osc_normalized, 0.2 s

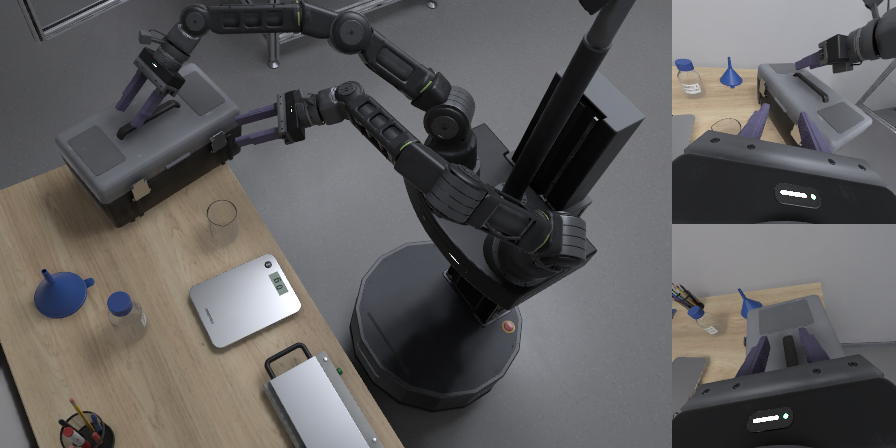R 725 -543 1137, 77 15 -62, 19 -98 0, 51. L 523 -383 1137, 83 -42 -37, -45 -89 0, 50. Camera 890 469 2283, -32 -40 -86, -85 52 8

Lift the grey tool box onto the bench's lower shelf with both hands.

[0.018, 0.003, -0.039, 0.000, 0.000, 0.000, 0.16, 0.000, 0.000, 0.000, 0.000, 0.000, 0.000, 0.08]
